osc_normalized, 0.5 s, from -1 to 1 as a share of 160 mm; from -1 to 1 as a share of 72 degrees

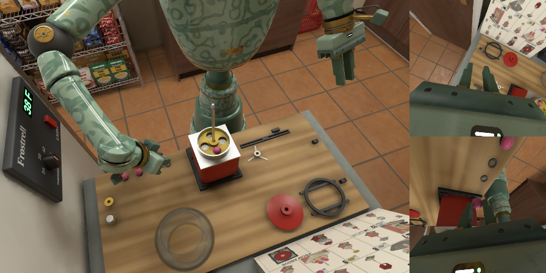R 397 -342 128, -27 42 -87, -84 -54 0, 23. L 452 167 320, 55 13 -82, 22 -97 -1, 24. Base. Camera 787 -321 792, -53 16 -84, 34 94 -4

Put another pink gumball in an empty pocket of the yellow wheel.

[0.235, 0.304, 0.335, 0.003, -0.003, 0.500, 0.66, 0.000, 0.000, 0.000, 0.000, 0.000, 0.000, 0.57, 0.000, 0.000, 0.000]
